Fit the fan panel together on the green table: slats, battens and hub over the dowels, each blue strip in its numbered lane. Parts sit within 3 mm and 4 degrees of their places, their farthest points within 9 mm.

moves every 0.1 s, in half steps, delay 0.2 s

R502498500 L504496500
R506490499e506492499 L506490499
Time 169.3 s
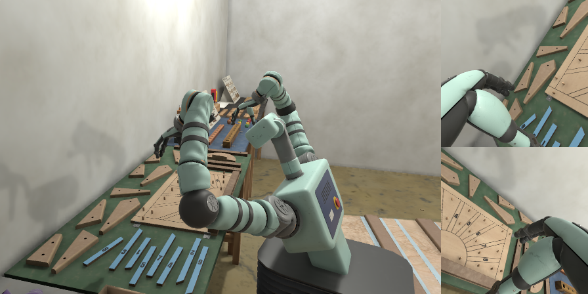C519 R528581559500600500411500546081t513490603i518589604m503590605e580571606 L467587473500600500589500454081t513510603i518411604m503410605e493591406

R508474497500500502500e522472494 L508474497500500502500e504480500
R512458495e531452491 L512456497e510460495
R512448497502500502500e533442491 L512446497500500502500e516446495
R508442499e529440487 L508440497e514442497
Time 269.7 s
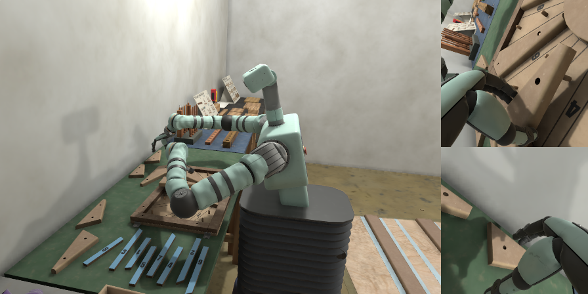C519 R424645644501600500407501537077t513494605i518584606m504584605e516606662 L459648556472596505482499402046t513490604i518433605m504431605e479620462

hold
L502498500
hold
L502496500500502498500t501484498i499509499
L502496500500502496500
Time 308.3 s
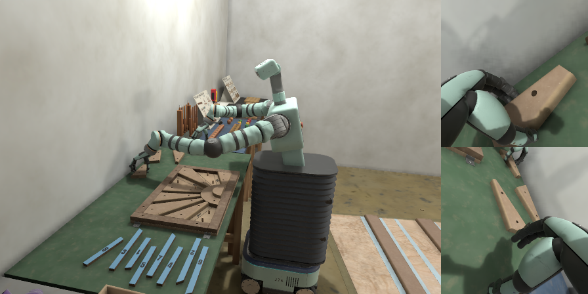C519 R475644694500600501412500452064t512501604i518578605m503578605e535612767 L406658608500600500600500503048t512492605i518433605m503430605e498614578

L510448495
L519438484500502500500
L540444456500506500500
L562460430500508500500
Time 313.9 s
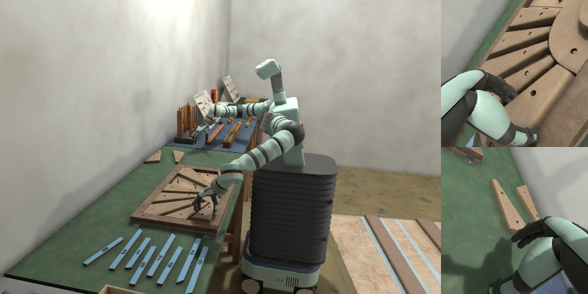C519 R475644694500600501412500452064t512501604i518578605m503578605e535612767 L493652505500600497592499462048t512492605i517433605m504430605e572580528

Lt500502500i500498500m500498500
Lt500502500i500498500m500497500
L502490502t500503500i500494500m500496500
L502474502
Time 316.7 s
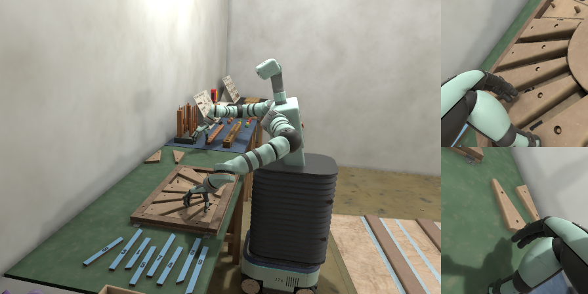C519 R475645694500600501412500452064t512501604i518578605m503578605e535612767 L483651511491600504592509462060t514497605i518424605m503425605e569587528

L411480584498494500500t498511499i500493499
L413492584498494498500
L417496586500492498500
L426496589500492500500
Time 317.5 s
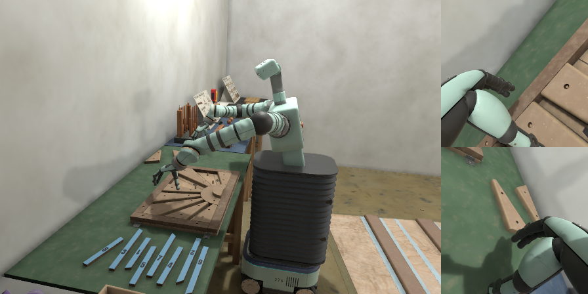C519 R475644694500600501412500452064t512501604i518578605m503578605e535612767 L448644543492600502595508471081t513509604i518412605m503412605e541572534

L443496605498492498500
L445494609500492500500e426496553
L450494611500492500500e429502557
L456498612500492498500
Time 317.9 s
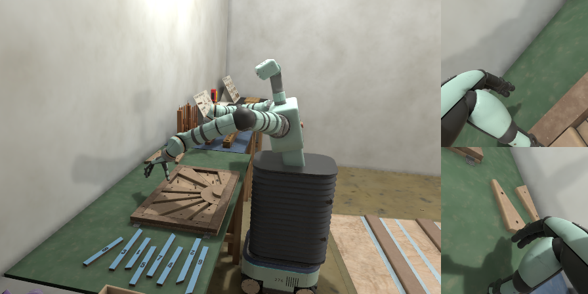C519 R475644694500600501412500452064t512501604i518578605m503578605e535612767 L435645565495600501597505476081t513509604i518412605m503412605e525570543

L460496618500494498500
L464496618500494500500
L470496619500492500500
L477496621500492498500e446496595
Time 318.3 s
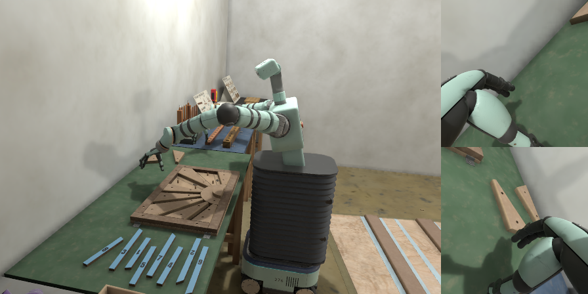C519 R475644694500600501412500452064t512501604i518578605m503578605e535612767 L424645590496600501598504481081t513509604i518412605m503412605e510570557

L481496620500492498500
L485496622500492500500
L491494623500494500500
L499496621500494498500
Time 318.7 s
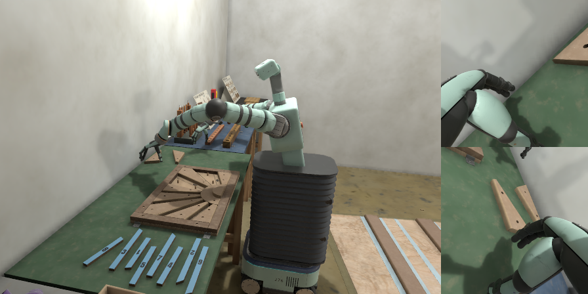C519 R475644694500600501412500452064t512501604i518578605m503578605e535612767 L418645617498600500599502487081t513509604i518412605m503412605e499569577

L505498620500494498500e481518602
L506502614500494500500e487522602
L508508594500494500500e494528585
L510512563
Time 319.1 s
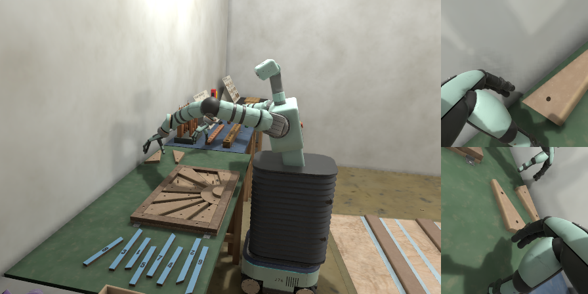C519 R475644694500600501412500452064t512501604i518578605m503578605e535612767 L417645644500600500600500492081t513509604i518412605m503412605e493571598

L506504528
L504500504502500500500
hold
L504496498
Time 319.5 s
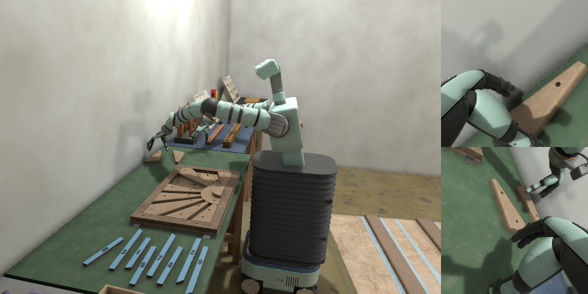C519 R475644694500600500412500452064t512501604i518578605m503578605e535612767 L418647659500600499600500495081t513509604i518412605m503412605e493574610

L502504498t500501500i500499500m500499500
L496524496500498502500
L495538494
L498540496
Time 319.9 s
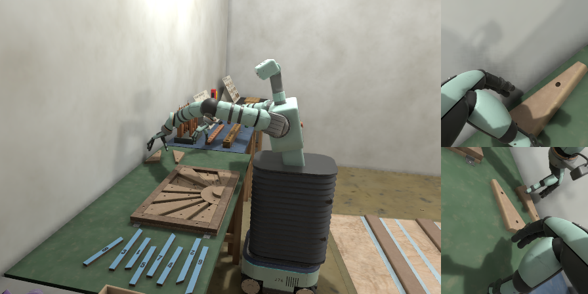C519 R475644694500600501412500452064t512501604i518578605m503578605e535612767 L418647659500600500600500495081t513510604i518412605m503412605e492575610

L502532498t500495501i500505501m500504500
L504522498t500489501i500510501m500510500
L504512500t499487501i500511500m500511500
Li500499500m500512500
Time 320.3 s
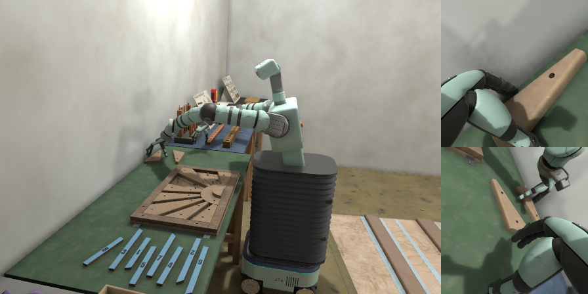C519 R475644694500600501412500452064t512501604i518578605m503578605e535612767 L416656659500600500600500496081t513510604i518414605m503412605e492581612

Lt500493499i500490499m500512500
L504498498t500496499m500505500
Lt500498499m500505500
Lt500499500i500501500m500501500
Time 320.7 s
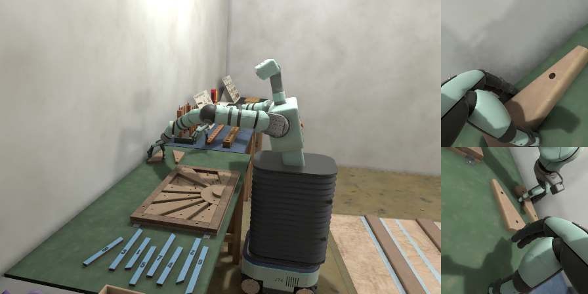C519 R475644694500600501412500452064t512501604i518578605m503578605e535612767 L416658659500600500600500496062t513496605i518416606m503426606e491583612

Lt500491500i500506501m500504499
Lt501483499i500510502m500506499
Lt501480499i500509502m500507499
Lt500482498i500507501m501510499
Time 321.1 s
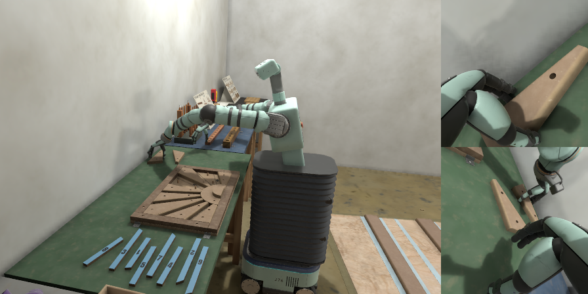C519 R475644694500600501412500452064t512501604i518578605m503578605e535612767 L417658659500600500600500496058t513494605i517419607m503429605e491583612

Li500505500m501513498
Lm501514498
hold
Li500503500
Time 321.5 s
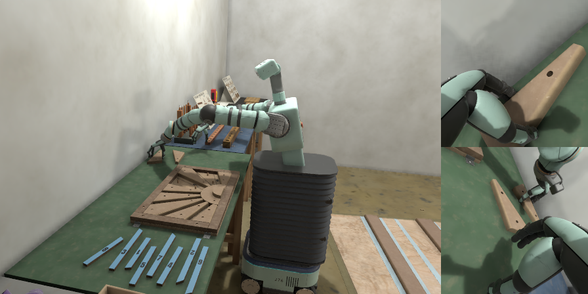C519 R475644694500600501412500452064t512501604i518578605m503578605e535612767 L417658659500600500600500496051t514490605i517427608m503427606e491583612

L504490500
L504478500
L506462497500502500500
L512446495500510500500
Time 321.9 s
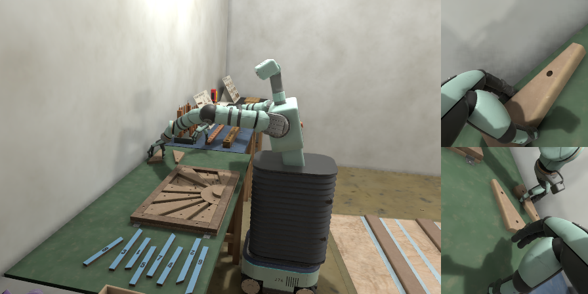C519 R475644694500600501412500452064t512501604i518578605m503578605e535612767 L417657659500600500600500495050t514490605i517427608m503427606e491582612

L523440490500524500500t498483498e505458463
L539450484500542500500
L548466480500554500500
L550482477500560500500
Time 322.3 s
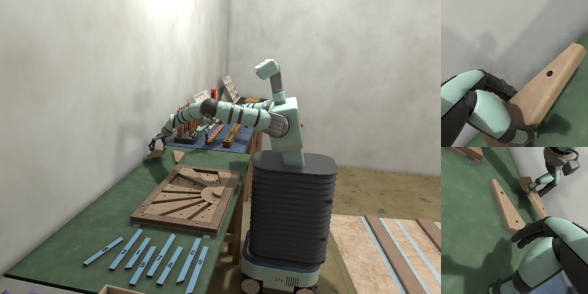C519 R475644694500600500412500452064t512501604i518578605m503578605e535612767 L420647658499600500598500482050t513490605i517427608m503427606e492574607

L552492477500562498500
L552496477500562498500
L552496479500562498500
L552498479502560500500
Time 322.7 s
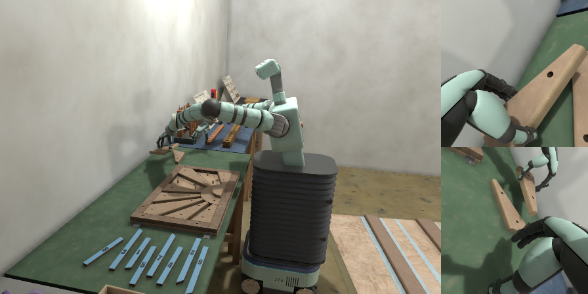C519 R475644694500600500412500452064t512501604i518578605m503578605e535612767 L431644653499600499580500440050t513490605i518428608m503427606e494572589

L552498479502560500500
L550498479500562498500
L552498479500562498500e506536473
L552498479500560498500e506528479
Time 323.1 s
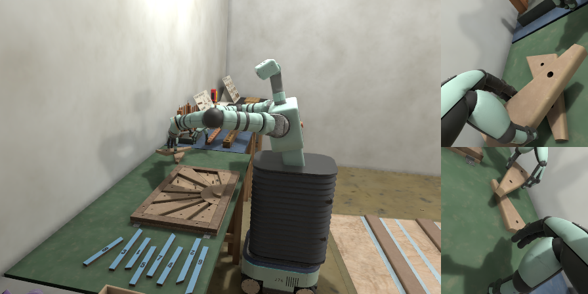C519 R475644694500600501412500452064t512501604i518578605m503578605e535612767 L441644648499600500545500411050t513490605i518428608m503427606e497579575

L550498479500562498500e503528488
L553498481500562498500
L553498481500562500500
L552498479500562500500
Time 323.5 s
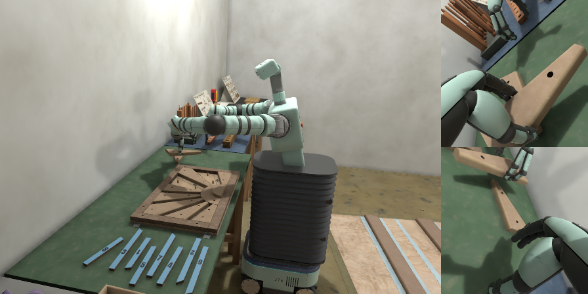C519 R475644694500600501412500452064t512501604i518578605m503578605e535612767 L452644644499600500500500400050t513490605i518428608m503427606e499585569

L549498482500558498500
L541498484500548498500
L529498489500534498500
L516498495498516498500
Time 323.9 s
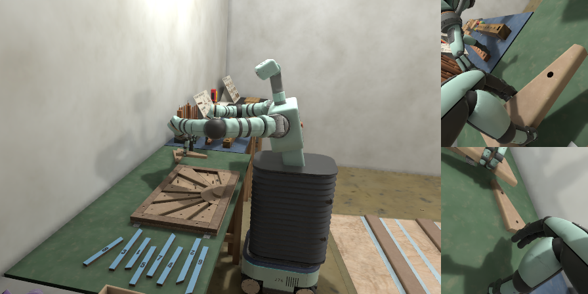C519 R475644694500600501412500452064t512501604i518578605m503578605e535612767 L462644640499600500457500410050t513490605i518428608m503427606e499588567

hold
hold
hold
hold
hold
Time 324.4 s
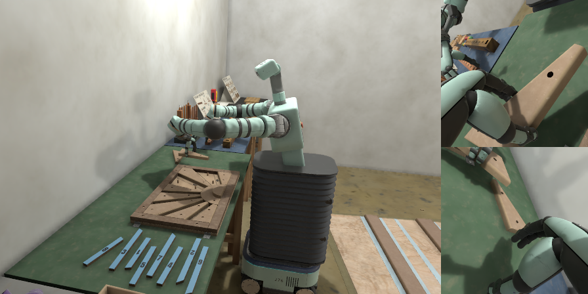C519 R475644694500600501412500452064t512501604i518578605m503578605e535612767 L465644638500600500447500415050t513490605i518428608m503427606e499589567

L504498500
hold
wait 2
B499505500
B497515500
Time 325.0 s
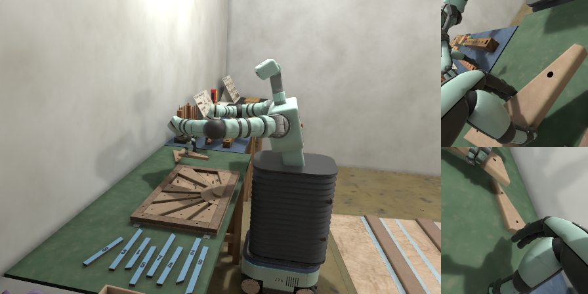C519 R475644694500600501412500452064t512501604i518578605m503578605e535612767 L465644638500600500447500415050t513490605i518428608m503427606e499589567

Lt500483498 B495527500
B493538500
B490548500
B489555500
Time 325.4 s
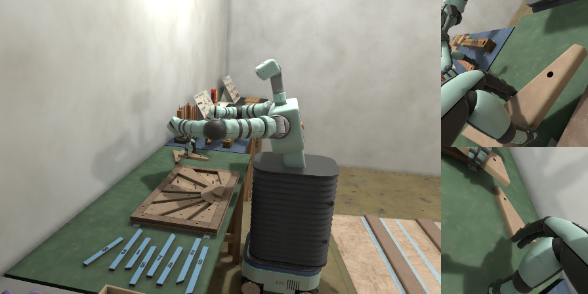C519 R475644683500600500412500452064t512501604i518578605m503578605e535612755 L465644628500600499447499415050t513490605i518428608m503427606e499589556

B488559500
B488561500
B488560500
B489555500
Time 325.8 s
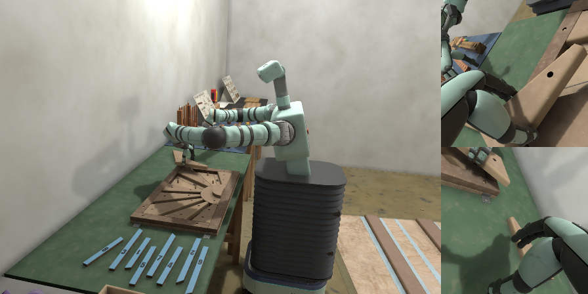C519 R475644660500600501412500452064t512501604i518578605m503578605e535612736 L465644604500600500448500415050t513490605i518428608m503427606e499589537

B490549500
B492541500
B494531500
B496519501
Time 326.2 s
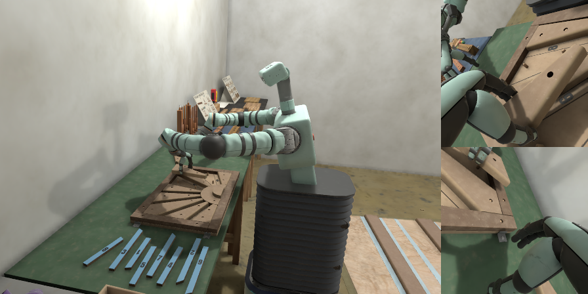C519 R475644635500600501412500452064t512501604i518578605m503578605e535612711 L465644580500600500447500415050t513490605i518428608m503427606e499589511

hold
hold
hold
hold
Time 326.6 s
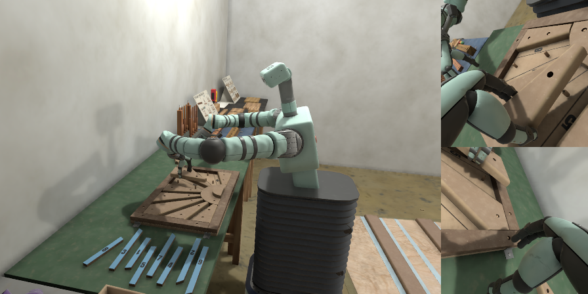C519 R475644628500600501412500452064t512501604i518578605m503578605e535612702 L465644573500600500448500415050t513490605i518428608m503427606e499589502

hold
hold
hold
hold
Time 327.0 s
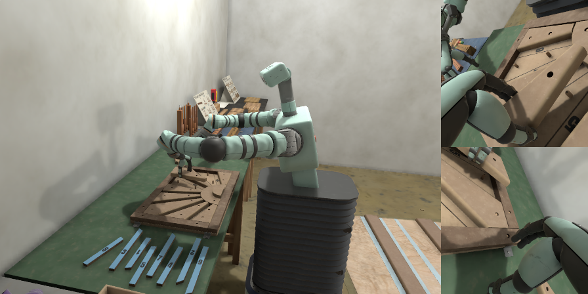C519 R475644629500600501412500452064t512501604i518578605m503578605e535612702 L465644573500600500448500415050t513490605i518428608m503427606e499589502

hold
L502500500t502472493i499511499m500518496
L502504500500502500500t502468491i499514499m500519495
L502506500t502466490i500516498m501521495
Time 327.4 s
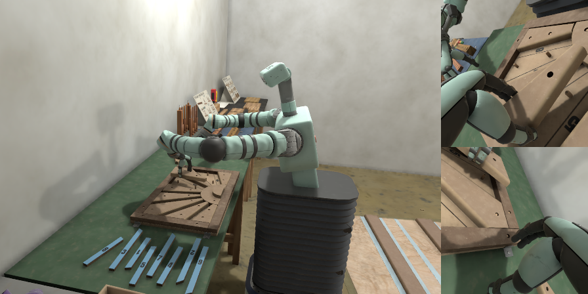C519 R475644629500600501412500452064t512501604i518578605m503578605e535612702 L465644573500600500448500415050t513490605i518428608m503427606e499589502

L502506500500502502500m501522495
L502508500502504502500i500516498
L502508500m501521495
L500506500500502502500t500469492i499513499m501520496
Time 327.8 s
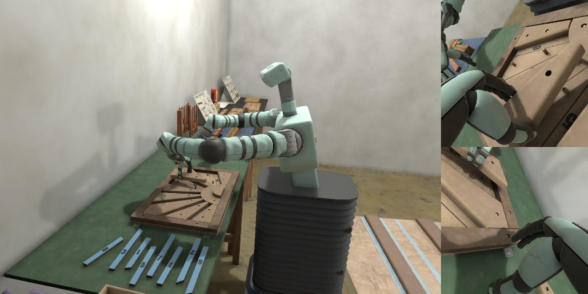C519 R475644629500600501412500452064t512501604i518578605m503578605e535612702 L465647573499600500446500416049t514489605i518429607m503427605e499591502

L500506500500502502500t500473494i500510500m501516497
L502506502t499478496i500506500m501514498
L502502502500502500500t499481497i500504500
L502500500t499482497m500516497
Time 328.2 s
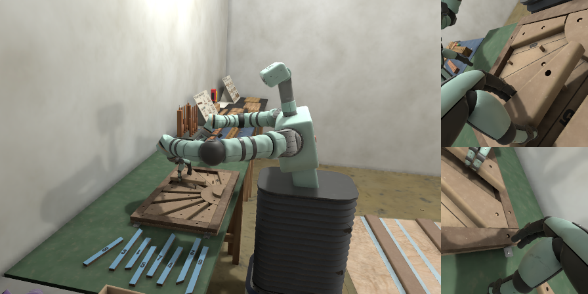C519 R475644629500600501412500452064t512501604i518578605m503578605e535612702 L464649573499600501444500417049t514489605i518428607m503427606e499592503

L502500500t499480497i500506500m500517497
L502502500t500474495i499510500m500518496
L504506500t501467491i499515499m501520495
L504506500t501466490m501521495
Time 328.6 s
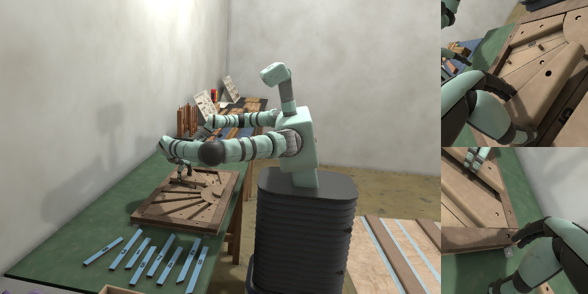C519 R475644629500600501412500452064t512501604i518578605m503578605e535612702 L464650573499600501444500417050t513490605i518428607m503427606e498593503

L502506502t501464489i500516498m501522495
L502506502
L502508500
L502510500
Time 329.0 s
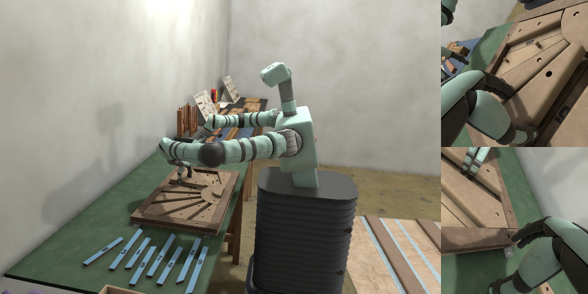C519 R475644629500600501412500452064t512501604i518578605m503578605e535612702 L464652573499600501444500417049t513490605i518429607m503428606e498594503

L502508502
L502508502
L502508500
L502508500
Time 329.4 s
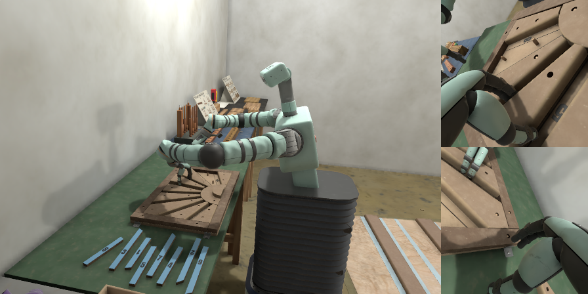C519 R475644629500600501412500452064t512501604i518578605m503578605e535612702 L464655573499600501444500417049t513490605i518430607m503428606e498595504

L502510500
L502512500
L502496500
hold
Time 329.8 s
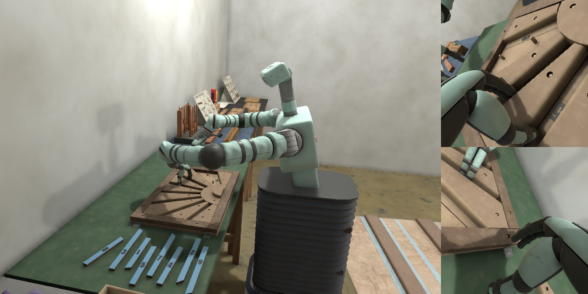C519 R475644629499600501412500452064t512501604i518578605m503578605e535612702 L465656573499600501444500417049t513490605i518430607m503428605e498596504

hold
hold
hold
hold
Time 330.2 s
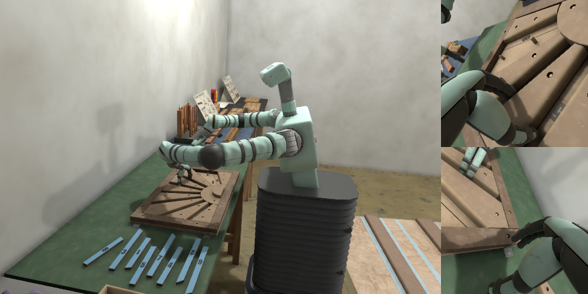C519 R475644629500600501412500452064t512501604i518578605m503578605e535612702 L465656573499600501444500417049t513490605i518430607m504428606e498596503

R484496524500508500500 Lt501475495i499510499m500515497
R464496551500516500500 Lt500494500i500502500m500504500
R450498571500522500500 Lt500501500i500499500m500499500
R441498582500526500500 L502496502t500501500i500499500m500499500
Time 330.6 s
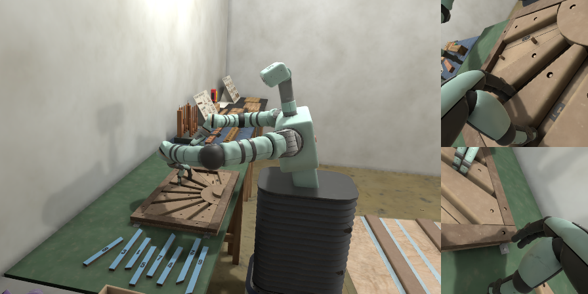C519 R471644634500600500410500457064t512501604i518578605m503578605e536611703 L464656573499600501444500417050t513491605i517429606m503428606e498596503

R439496584500526500500 Lt500501500i500498501m500498500
R439496584500526502500 L502492500t500501500i500497501m500498500
R437498586500528502500 L503466494500498502500t500506499i500493500m500494500
R439500584500528502500 L506440481500492502500t500498500i500494498m500503500
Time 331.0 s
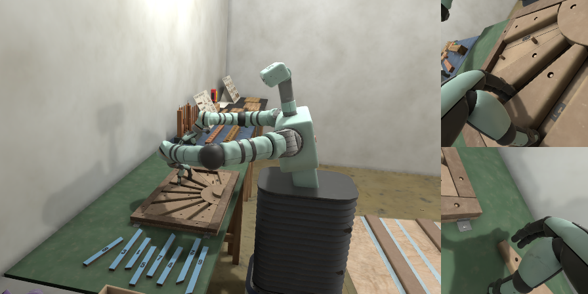C519 R459644650501600500404501473064t512501604i518578605m503578605e537610705 L464656573499600501444500417055t513493605i518427607m503426606e498596504

R452504569500522502500 L513444445500478500500t500491500i500501498m500510499
R464510549500516502500 L520462406500462498500t500488500i500506498m500512499
R482506526502510502500 L524480385500454498500t500489500i500509500m500512500e574466411
R497498506 L524494381500454498500t500491500i500512500m500510500e581466420
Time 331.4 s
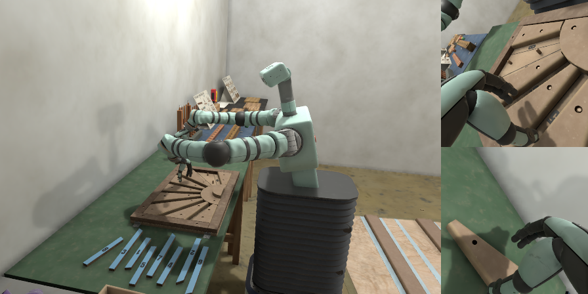C519 R446646667500600499400500491064t512501604i518578605m503578605e536609704 L466646565498600500455499411050t513490605i518424606m503430605e503590496

L524498385500454498500t500498500i500512500m500505500
L522498390500454500500t500498500i500511500m500504500
L521498396500458500500t500498500i500505500
L520496404500462498500t500495499i500503499m500502499
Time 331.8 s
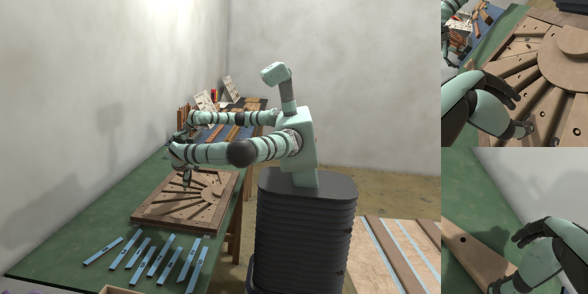C519 R445646669500600500400500494064t512501604i518578605m503578605e535609703 L471644539498600500489500401030t513481605i518437605m503440605e522582477

L518496412500464498500t501480495i500512497m500507498
L517498416500466500500t500498500i500503500m500501500
L518498414498466500500t500504501i500498501m500498501
L518496410498464498500
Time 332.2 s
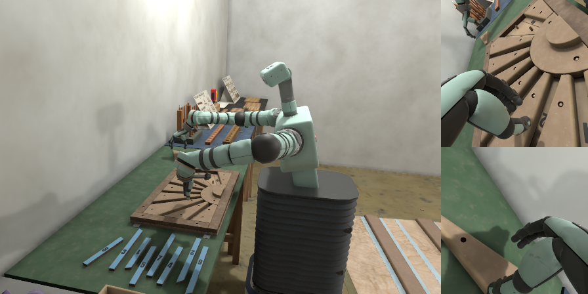C519 R445647669500600500400500494064t512501604i518578605m503578605e535609703 L474644517499600500519500402012t513471603i518447604m503445604e539575469

L521496402500460498500
L523496394500456500500
L522496388498454500500
L522496386498454500500
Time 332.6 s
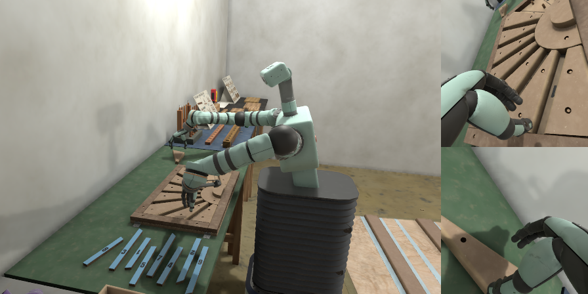C519 R445647669500600500400500494064t512501604i518578605m503578605e535609703 L478644496500600500547500412023t513478604i518442605m503442605e550568468

L524498385500454500500
L524498385500454500500
L524496387500454500500
L522496388498454500500
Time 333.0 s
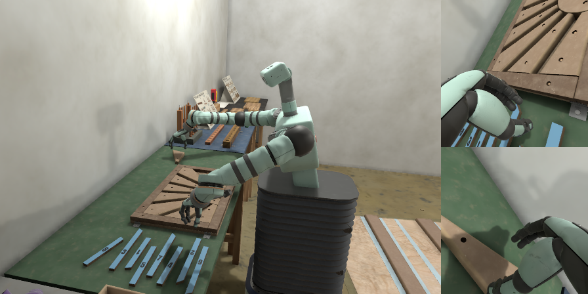C519 R445646669500600500400500494064t512501604i518578605m503578605e535609702 L483644466499600500578501438024t513478604i518442605m503442605e564568466

L522498386498452498500
L522500390498454498500
L518508408498462500500
L512512435498472500500
